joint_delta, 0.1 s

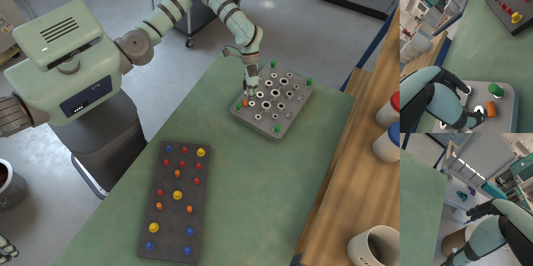R joints 155 95 -93 103 -123 116 -169, 508 -324 335, 0 0 -100, 98 -21 0, 81, tips 13 -10 103, 18 89 104, 3 90 105. L joints 88 122 -74 109 138 -55 -9, 489 445 105, 0 1 -100, -89 46 0, 24, tips 13 -14 104, 13 -65 105, 5 -37 62. Torso joints 102. Base. Camera 845 -125 908, -37 35 -86, 68 74 1

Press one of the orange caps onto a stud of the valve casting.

Rt500500500 L512478480459585454377499t500500500i500500500m500501500 B500500500
